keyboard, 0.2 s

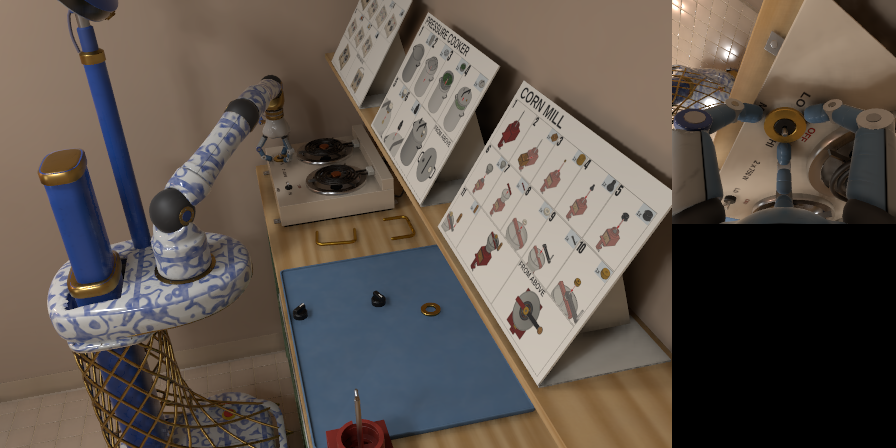R -261 958 2038, -1 100 0, 98 1 19, 51, tips 0 -34 134, 28 16 134, -29 17 134. Base. Camera 1034, -4 52 86, 100 8 0

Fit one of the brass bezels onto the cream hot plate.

> d1 s1
